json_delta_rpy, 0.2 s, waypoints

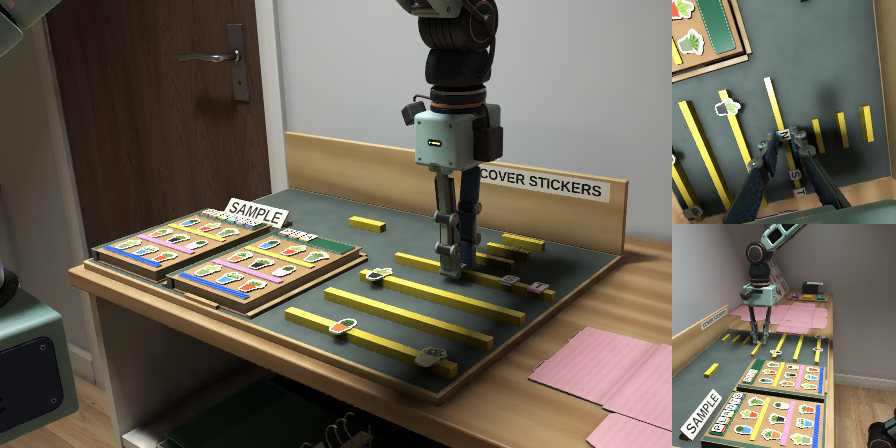R 614 -38 40, -1 0 -100, 99 10 -1, 21. Camera -84 -603 400, 63 71 -33, 73 -68 -6

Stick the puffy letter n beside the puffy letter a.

{"arm": {"position": {"x": 0.0, "y": 0.0, "z": 8.0}, "grip": 0.13}}
